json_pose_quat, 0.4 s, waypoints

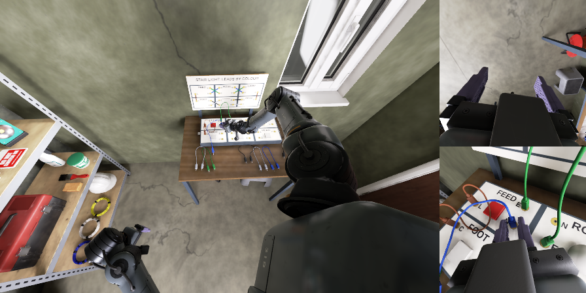R 421 -730 862, 73 -36 -58, -44 -90 0, 22. L 492 63 951, 0 0 -100, 0 -100 0, 94. Base. Head -69 57. Camera 185 -65 1668, 20 -50 -84, -93 -36 0
{"right": {"position": [0.421, -0.730, 0.862], "rotation": [0.105, 0.866, -0.202, 0.445], "gripper": 0.022}, "left": {"position": [0.492, 0.063, 0.951], "rotation": [0.000, -1.000, 0.000, 0.000], "gripper": 0.094}, "base": [0.000, 0.000, 0.000], "head": [-1.200, 0.998]}

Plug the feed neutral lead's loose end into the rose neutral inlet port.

{"right": {"position": [0.394, -0.704, 0.892], "rotation": [0.097, 0.875, -0.220, 0.419], "gripper": 0.027}, "head": [-1.199, 0.999]}
